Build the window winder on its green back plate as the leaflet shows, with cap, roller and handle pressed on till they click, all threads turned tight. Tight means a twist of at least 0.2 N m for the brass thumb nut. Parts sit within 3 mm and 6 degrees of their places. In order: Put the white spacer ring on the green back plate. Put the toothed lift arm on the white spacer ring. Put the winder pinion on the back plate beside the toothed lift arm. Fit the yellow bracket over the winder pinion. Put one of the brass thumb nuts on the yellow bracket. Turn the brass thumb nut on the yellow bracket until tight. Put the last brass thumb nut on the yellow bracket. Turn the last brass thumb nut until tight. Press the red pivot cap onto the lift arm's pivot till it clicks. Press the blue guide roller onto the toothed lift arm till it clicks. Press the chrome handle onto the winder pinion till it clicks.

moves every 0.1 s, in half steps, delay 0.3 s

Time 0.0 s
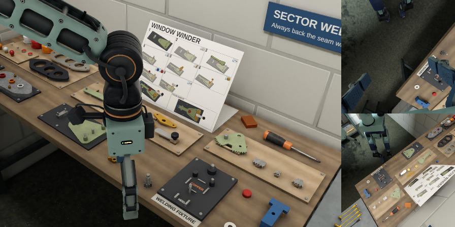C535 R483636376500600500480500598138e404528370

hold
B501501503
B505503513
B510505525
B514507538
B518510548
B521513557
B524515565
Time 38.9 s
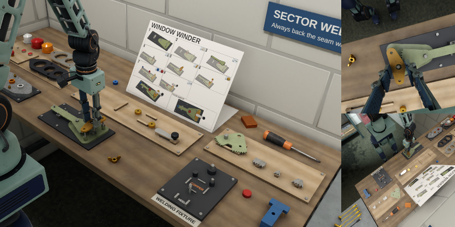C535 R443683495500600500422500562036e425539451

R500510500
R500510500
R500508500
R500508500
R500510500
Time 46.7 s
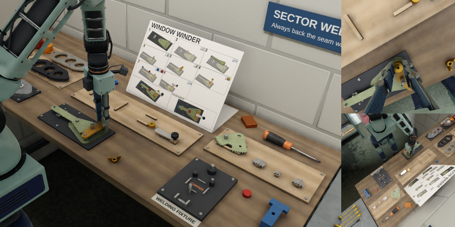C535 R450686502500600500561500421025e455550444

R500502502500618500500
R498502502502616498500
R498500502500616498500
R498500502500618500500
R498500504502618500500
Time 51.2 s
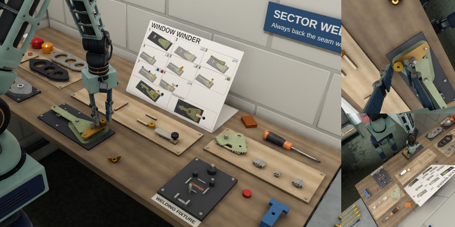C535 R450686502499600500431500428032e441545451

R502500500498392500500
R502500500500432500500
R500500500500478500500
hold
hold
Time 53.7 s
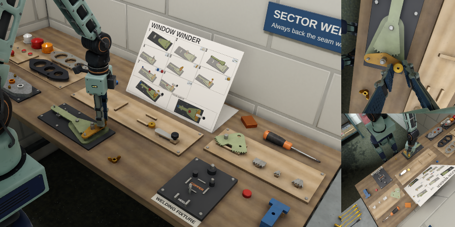C535 R451687502500600500538501592025e418544463

R496498504500620500500
R494498503500610500500
R494498503500568500500
R494498503500514500510
R494498503502454500506
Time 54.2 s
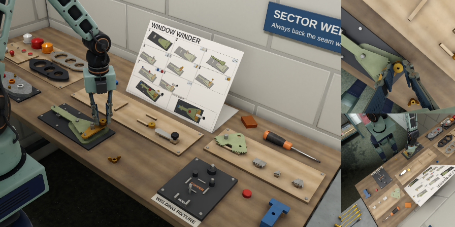C535 R451686502500600500600500507025e408547469

R496500502500406500500
R500500500500386500500
R500500500500382500500
R500500498500382500500
R502500498500382500500
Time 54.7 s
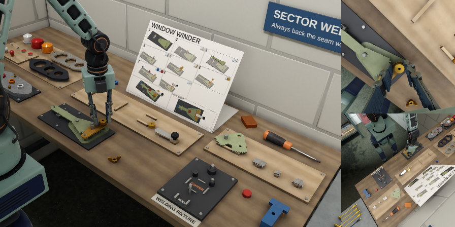C535 R450686503500600500578500562031e412545466

R502500500500380500500
R500498500500384500500
R500498500500384500500
R502500500500382500500
R502500500500382500500
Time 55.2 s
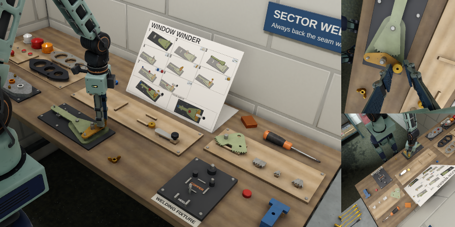C535 R450686502500600500488500599032e422543461

R502500500500382500500
R500500500500382500500
R500502498500384500500
R500502498500384500500
R500500500500384500500
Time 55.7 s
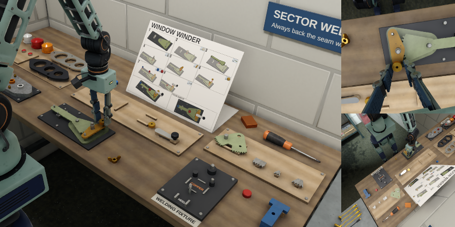C535 R450686503500600500405500532031e431543456

R502500500500384500500
R502500498498384500500
R500500498498382500500
R500500500500382500500
R500500500500382500500
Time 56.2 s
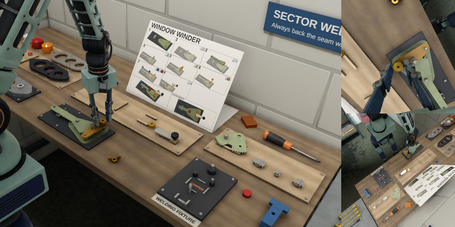C535 R450686502500600500438500421031e441545451

R500502500500384500500
R502500500500384500500
R500500498500392500500
R500500500500430500500
hold
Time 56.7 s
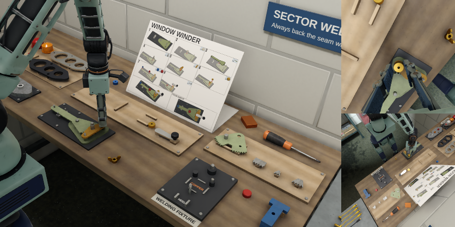C535 R450686503500600500533500406031e451549446

R500500500500498500500
R500500500500500500500
hold
R500500500500508500489
R500500500500550500500
R500500500500594500500
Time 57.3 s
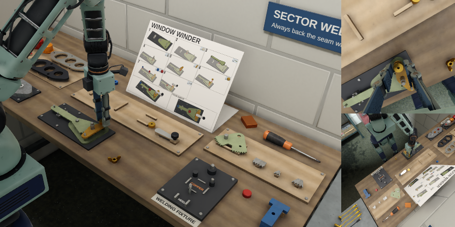C535 R450686503500600500561500421032e454550444

R498500502500616500500
R498500502500620500500
R498500502502618500500
R498498502502616500500
R498498504500620500500
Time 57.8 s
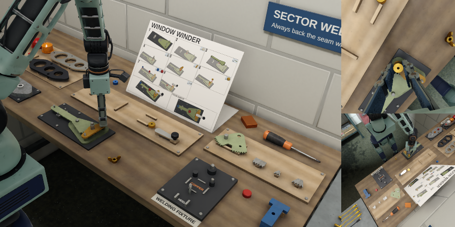C535 R450686502500600500494500400025e446547448

R498498504500620500500
R498498504502618500500
R497498506502618500500
R497498506500616500500
R497498506502620500500
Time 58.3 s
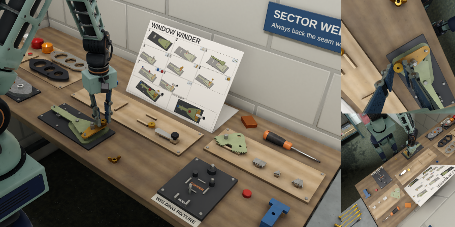C535 R450687502500600500407500462025e436544453

R497498506502616500500
R497498506502616500500
R497498506500618500500
R497498506500618500500
R497498506500620500500
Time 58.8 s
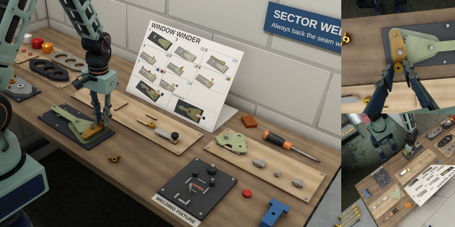C535 R450687502500600500433500574025e427543458

R497498506500620500500
R497498506500618500500
R496498506500616500500
R496498504500620500500
R496498504500618500500
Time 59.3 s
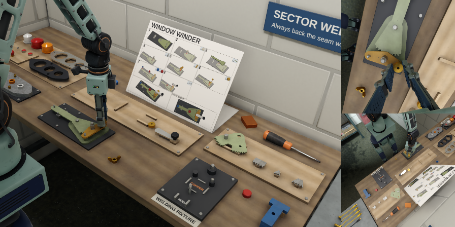C535 R451687502500600500528500596025e418544464

R496498504500616500500
R494498503500610502500
R494498503500568502500
R494498503500514500510
R494498503500454500506
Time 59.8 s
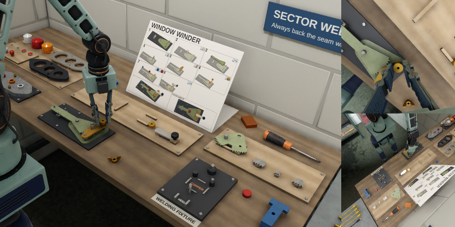C535 R451687502500600500599500517025e407547469

R494498503500404500500
R500500500500384500500
R502500498500380500500
R500500498500380500500
R500500500500382500500
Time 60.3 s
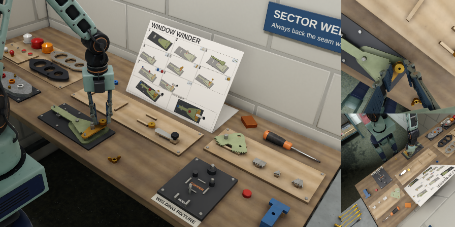C535 R450686503501600500585499553031e411545467

R500500498500384500500
R502500500500382500500
R502500500500382500500
R500500500500382500500
R502500500500384500500
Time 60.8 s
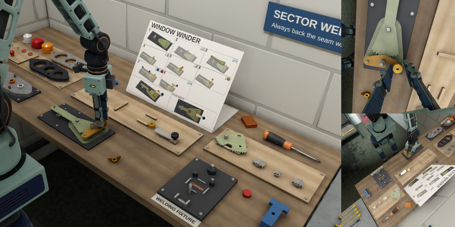C535 R450686502501600500500500600031e421544461

R500500500500382500500
R500500500500384500500
R500500498500380500500
R502500498500382500500e542506479
R500500500498384500500
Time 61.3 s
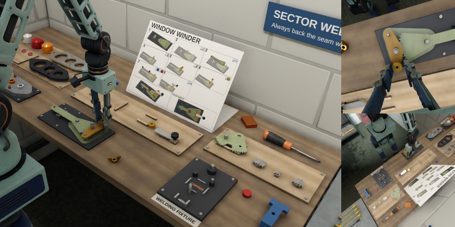C535 R450686503500600500410500543031e431543456

R500500500500382500500
R500500500500384500500
R502500498500384500500
R502500500500382500500
R500502500500382500500
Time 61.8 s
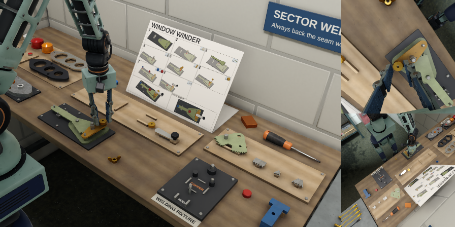C535 R450686502500600500422500437031e441545451

R500502500500390500500
R500500498500432500500
R500500500500476500500
hold
hold
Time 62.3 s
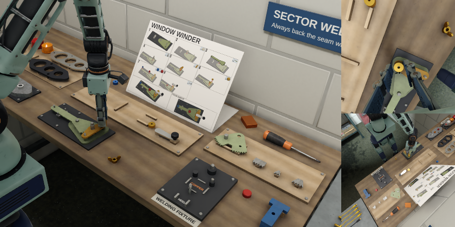C535 R450686503500600500516500401031e450548446

R500500500500552500490
R500500500500600500500
R498498500500616500500
R498498504502616500500
R498498504502618500500
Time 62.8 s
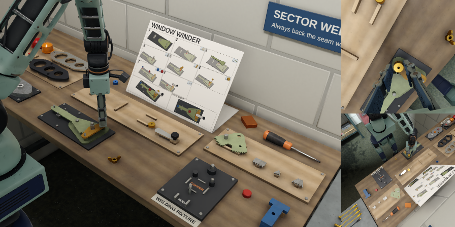C535 R450686502500600500494500400027e447547448

R498498504500618500495
R498498504500618500500
R498498504500618500500
R497498506502620500500
R497498506502618500500
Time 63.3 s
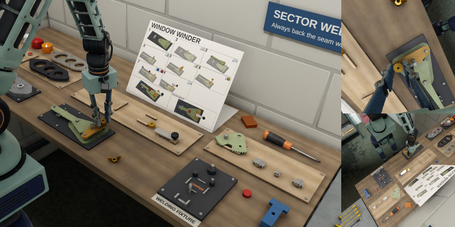C535 R450687502500600500408500461025e437544453

R497498506502618500500
R497498506502618500500
R497498506500618500500
R497498506500618500500
R497498506502618500500
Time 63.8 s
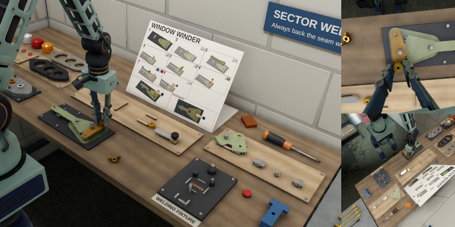C535 R450687502500600500425500567025e427543458

R497498506500620500500
R496498506500618500500
R496498506500618500500
R496498506500620500500
R496498504500618500500
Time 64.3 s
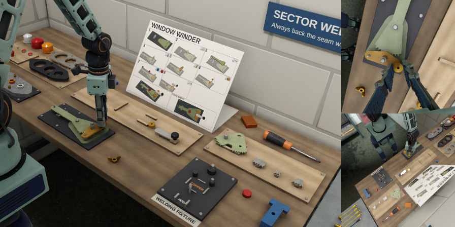C535 R451687502500600499527501596025e418544464

R496498504500620500500
R494498503500610500500
R494498505500570500500
R494498503500514500510
R494498503502454500506
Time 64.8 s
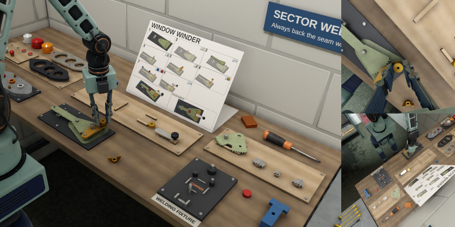C535 R451687502500600500599500517025e407547469

R496498502502404500500
R500500500500386500500
R500500500500384500500
R500500500500382500500
R502498498500382500500
